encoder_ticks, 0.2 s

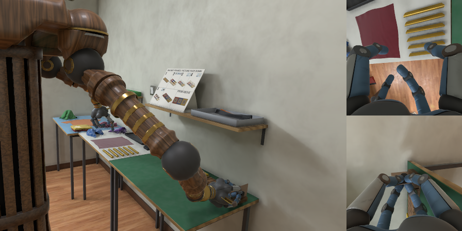R joints 74 60 -131 90 -50 -47 -10, 758 -446 58, 96 -13 -26, -9 73 -68, 10, tips 0 -14 179, 15 0 179, 0 15 179, -15 0 179. L joints -16 67 98 115 -47 -86 19, 543 628 196, 30 17 -94, 49 -87 0, 123, tips 0 83 179, 70 0 179, 0 -60 179, 13 0 156. Torso joints 381. Base. Camera -209 -1042 627, 65 74 -17, 76 -65 5
2884,2733,552,3071,1475,1509,1930,10,0,-14,179,15,0,179,0,15,179,-15,0,179,1866,2814,3162,3352,1513,1072,2270,123,0,83,179,70,0,179,0,-60,179,13,0,156,381,0,0,2048

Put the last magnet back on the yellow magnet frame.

2884,2733,552,3071,1475,1509,1930,2,0,-13,179,9,0,179,0,12,179,-11,0,179,1866,2814,3162,3352,1513,1072,2270,123,0,83,179,70,0,179,0,-60,179,13,0,156,381,0,0,2048
